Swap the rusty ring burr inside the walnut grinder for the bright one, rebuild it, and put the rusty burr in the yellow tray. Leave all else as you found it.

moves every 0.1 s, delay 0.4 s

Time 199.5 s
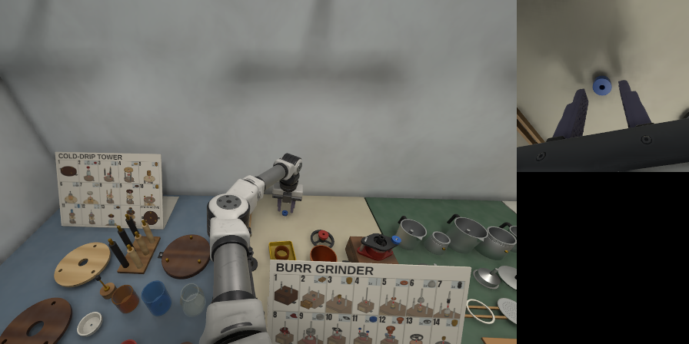C537 R528671409500600500599500484040e484594333

R500506501
R500511501
R500513500
R500510500
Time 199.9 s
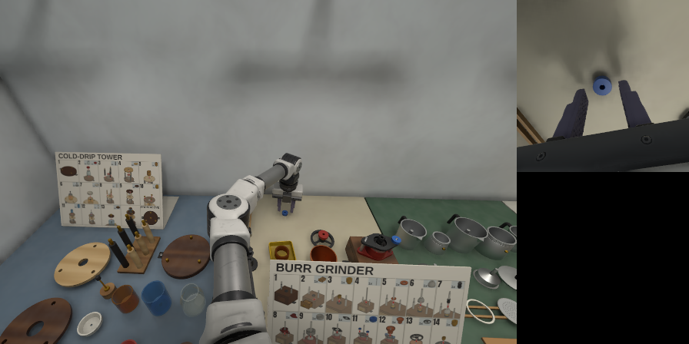C537 R528671409500600500599500484040e484594333

hold
hold
R500500501500500500460
hold
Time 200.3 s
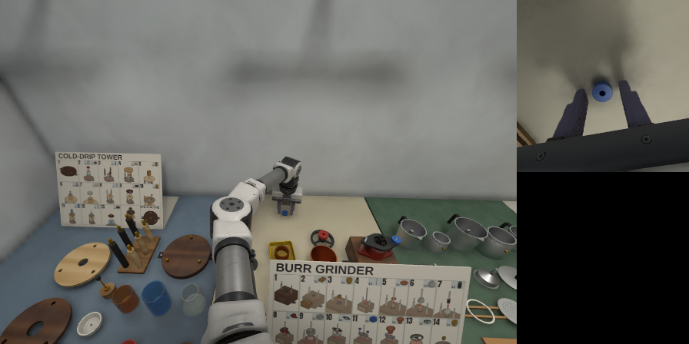C537 R528675409500600500599500484040e486596333

R500501500
hold
hold
hold
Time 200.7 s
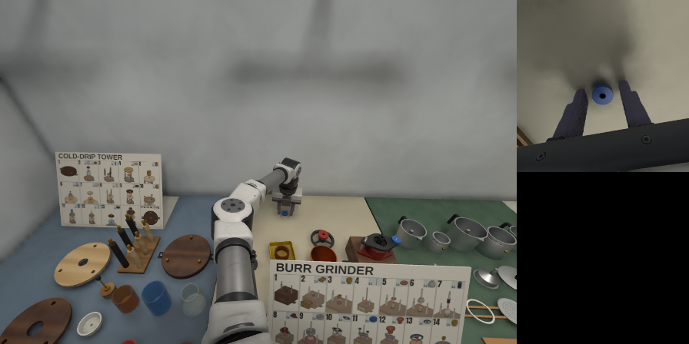C537 R528676409500600500599500484040e486597333

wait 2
R500490500500493500500
R502480498500487500500
R507471492500484500500e489490500
R514467485500482500500e486486499
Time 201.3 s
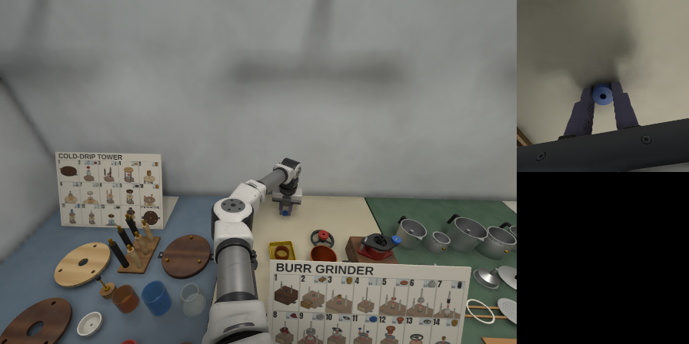C537 R528676409500600500599500484023e486597333

R522466477500482500500
R528467470500482500500
R531470467499482500500
R532473466499482499500
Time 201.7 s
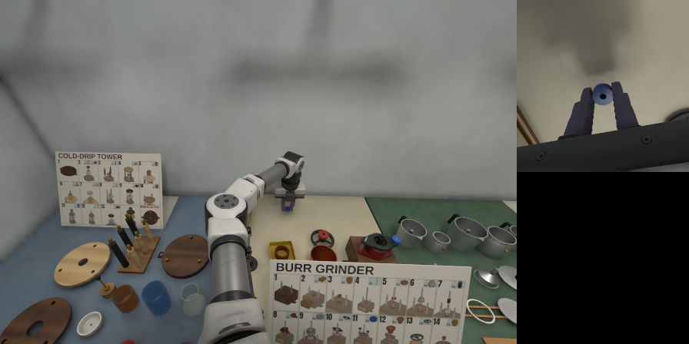C537 R531664406500600500600500507023e481591332

R534474465499483499500
R534476464499483500500
R534477464499482500500
R535478464500482500500
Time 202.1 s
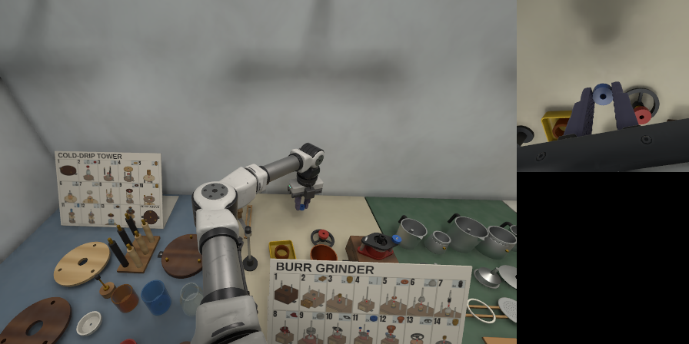C537 R544650393500600500594500533023e478583332

R535479463500482499500
R535480463499482499500
R535480463499482500500e518492503
R534482464500482500500
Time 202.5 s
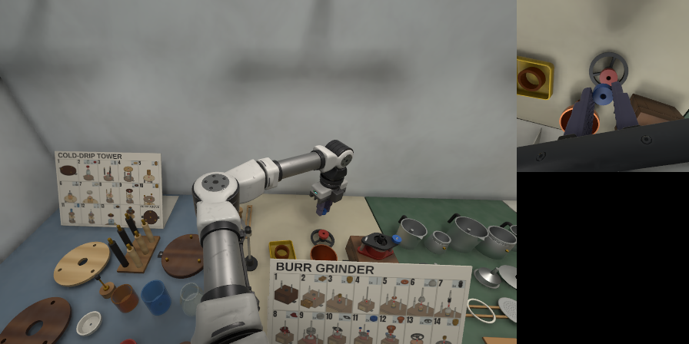C537 R558640377500600500582500557023e481577333

R530486468500482500500
R524490474499482500500
R515496484499484500500
R508501493500485499500
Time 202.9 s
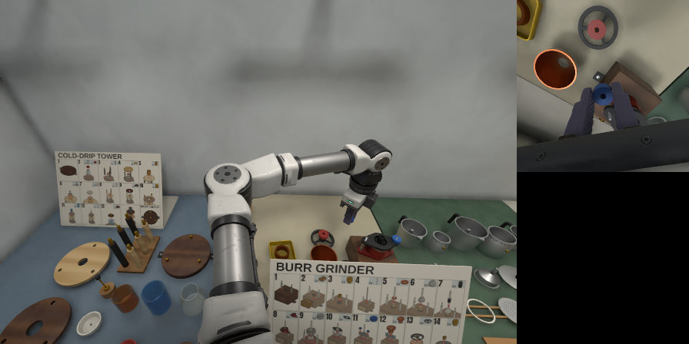C537 R573632361500600500564500577023e488574334

R503501498500482499500
R500500500500480500500
R500500500500487500500
hold
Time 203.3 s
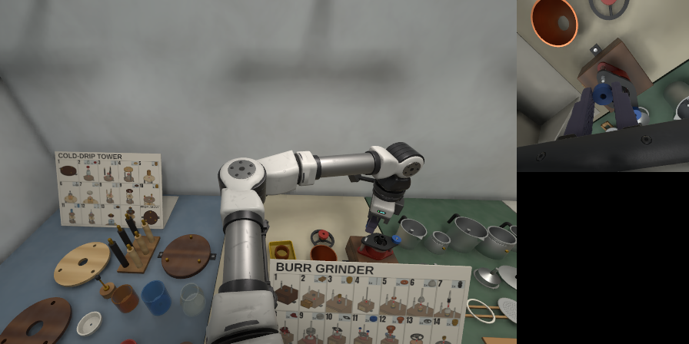C537 R581629354500600500543500590023e493572334

hold
hold
R499510500
R499520500
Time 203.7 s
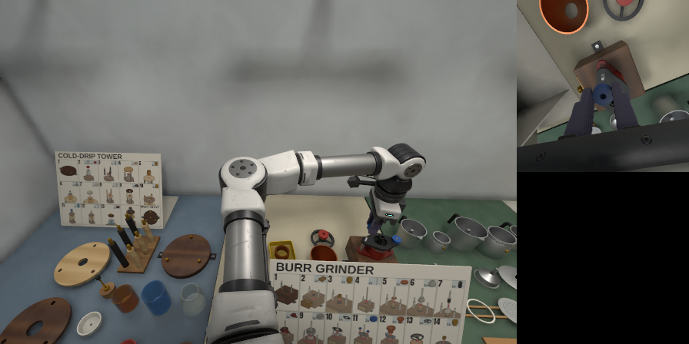C537 R581630353500600500525500597023e493571334

R499522501
R499519501
R500516500
R500514500
R500509500
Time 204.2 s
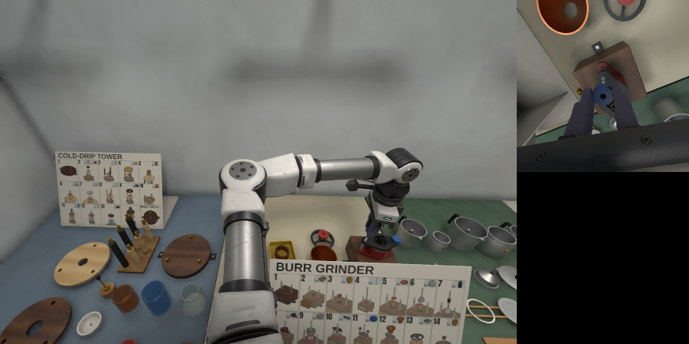C537 R581635353500600500525500597023e493574335

hold
hold
R500502500500522500500
R500502500500544501500
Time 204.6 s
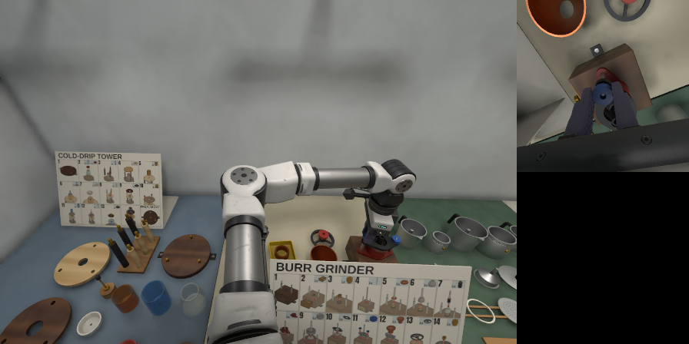C537 R581641354500600500525500597023e493577335

R500502500500553501500
R499502500500554500500e498504500
R499502500500554500500
R499502500500554501500
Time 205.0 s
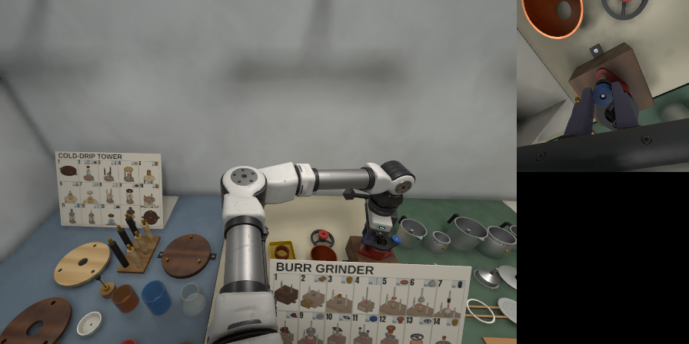C537 R581641354500600500546500589023e493577335

R499502500500555501500
R499502499500555501500
R499502499500554501500
R498502499500554501500
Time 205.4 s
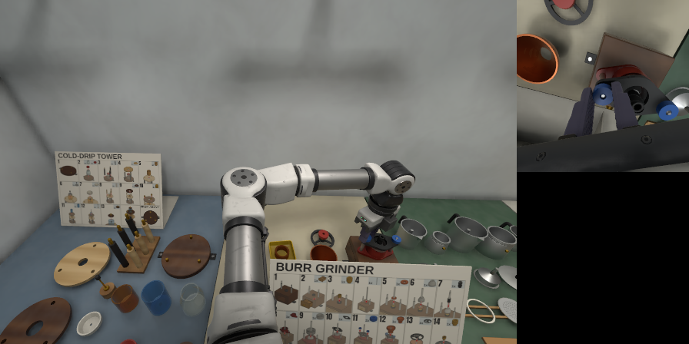C537 R581641354500600500596500529023e493578335

R498502500500554501500e499504500
R498502500500554501500
R498502500500554501500
R498502500501554502500
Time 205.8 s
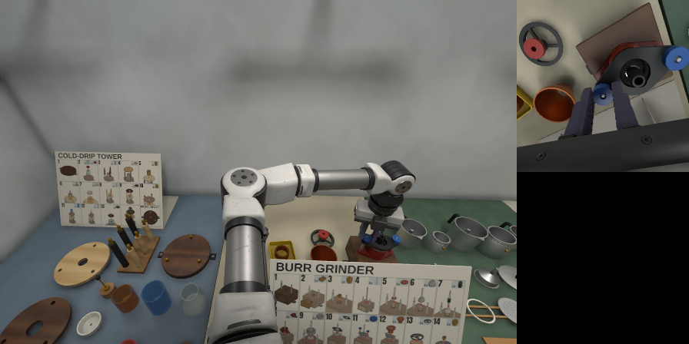C537 R581641354501600500587499451023e493578335

R498502500501554502500
R498502500500554501500
R498502500500554501500
R498502501501554501500
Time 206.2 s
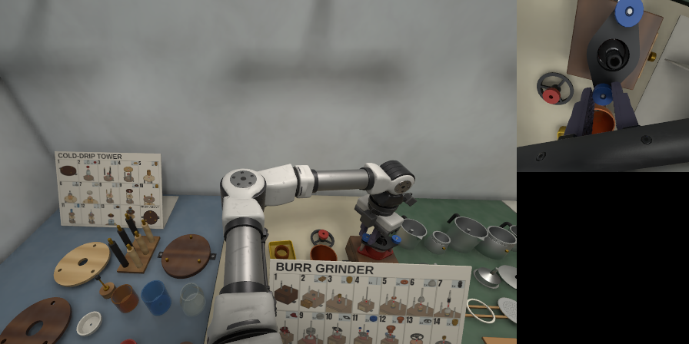C537 R581641354501600500526499403023e493578335

R498502501501555501500
R498502501500554501500e499505500
R498502501500554501500
R498502501501554501500
